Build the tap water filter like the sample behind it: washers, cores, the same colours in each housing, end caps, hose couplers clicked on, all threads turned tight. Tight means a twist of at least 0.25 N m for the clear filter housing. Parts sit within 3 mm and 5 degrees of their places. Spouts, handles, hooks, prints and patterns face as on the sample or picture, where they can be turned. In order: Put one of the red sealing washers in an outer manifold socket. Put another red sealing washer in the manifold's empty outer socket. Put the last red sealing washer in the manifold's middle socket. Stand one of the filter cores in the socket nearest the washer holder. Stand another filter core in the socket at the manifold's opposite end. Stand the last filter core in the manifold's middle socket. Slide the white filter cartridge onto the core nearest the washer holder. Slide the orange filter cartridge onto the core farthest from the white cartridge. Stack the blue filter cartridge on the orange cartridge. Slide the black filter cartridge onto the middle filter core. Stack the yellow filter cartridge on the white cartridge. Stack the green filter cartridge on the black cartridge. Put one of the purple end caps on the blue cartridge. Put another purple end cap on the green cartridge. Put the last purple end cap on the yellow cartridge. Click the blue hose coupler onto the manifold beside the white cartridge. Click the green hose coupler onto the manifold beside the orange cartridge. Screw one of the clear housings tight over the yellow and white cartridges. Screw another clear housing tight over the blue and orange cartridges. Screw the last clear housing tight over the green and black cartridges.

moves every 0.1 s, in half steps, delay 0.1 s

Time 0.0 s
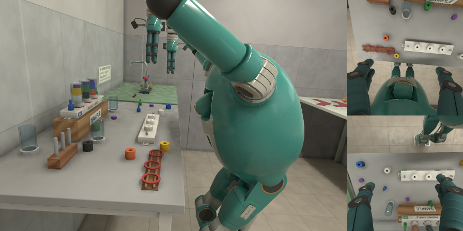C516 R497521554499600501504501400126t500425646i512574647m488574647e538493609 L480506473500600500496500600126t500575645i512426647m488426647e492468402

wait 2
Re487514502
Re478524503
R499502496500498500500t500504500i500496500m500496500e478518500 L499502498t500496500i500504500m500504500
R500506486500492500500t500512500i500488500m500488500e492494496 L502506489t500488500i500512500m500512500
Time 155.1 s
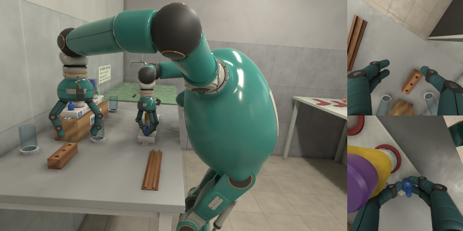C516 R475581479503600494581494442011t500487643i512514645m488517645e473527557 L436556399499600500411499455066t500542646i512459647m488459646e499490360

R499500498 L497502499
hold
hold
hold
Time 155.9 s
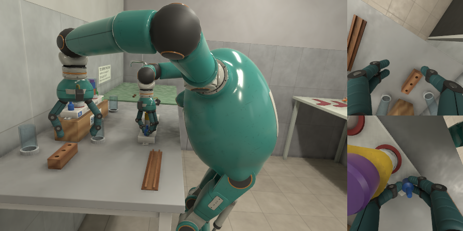C516 R475582479504600494581493442011t500488643i512514646m488518646e473527557 L436556399499600500411499455066t500542646i512459647m488459646e500490360

R501496497
hold
R501496497
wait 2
R501494497t500520490i500483493m500482493
Rt500502500i500498500m500498500
R501492497t500499500i500501500m500501500
R501488497500500500500t500498500i500502500m500503500
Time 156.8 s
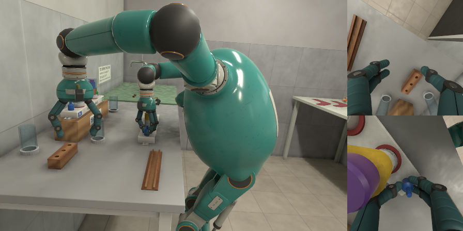C516 R475581479504600494581493442012t500487643i512514646m488518647e473527557 L435556399499600500411499455066t500542646i512459647m488459646e500490360

R499476498t500498499i500503499m500503499
R499462498t500494499i500508499m500507499
R498440501t500486500i500514499m500509500
R498420504t500488501i500511500
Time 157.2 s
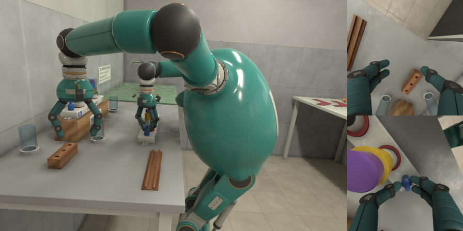C516 R475576479504600494581493442021t500483643i512519646m488522646e472524556 L436556399499600500411499455066t500542646i512459647m488459646e500490360

R496406515t500492502
R496402529502500499500
R491412552t500498501
R487428574503500501500e516446567
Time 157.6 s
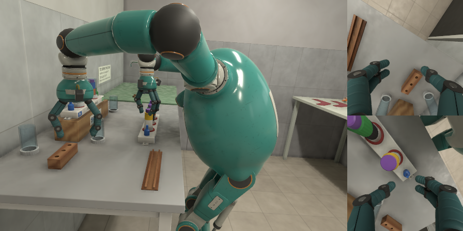C516 R474560481504600494581493442041t500471645i512529646m488529646e472513559 L436556399499600500411500455066t500542646i512459647m488459646e499490360

R482446592i500500501e525446584 L500500500
R482462599e533466591
R481476604
R479486605e544486591
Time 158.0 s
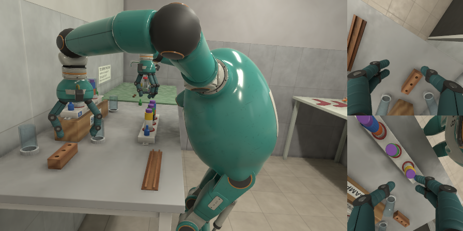C516 R471544500503600495581494442043t500470645i512530647m488529646e477503576 L436556399499600500411500455066t500542646i512459647m488459646e500490360

R480494607503500501500e553478590
R480498607
R482502606501500502500
R480508607
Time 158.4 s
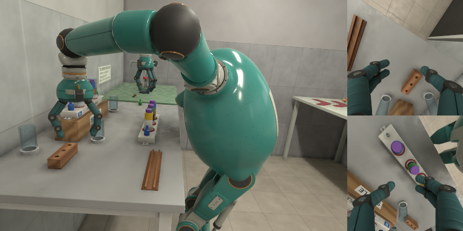C516 R467542523503600496581495442043t500470645i512529647m488529646e488500595 L436556399499600500411499455066t500542646i512459647m488459646e500490360

R480512607
R479514608503500501500
R480518607
R481518604
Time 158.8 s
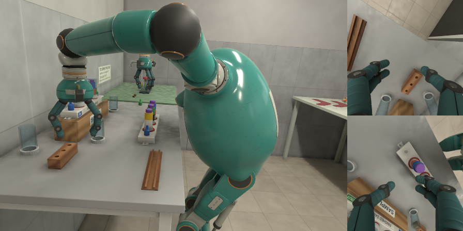C516 R463544544502600496581496442043t500470645i512529647m488529646e501503610 L435556399499600500411500455066t500542646i512459647m488459646e500490360

R481520604501502502500
R479522605
R481526604503500501500
R481528604
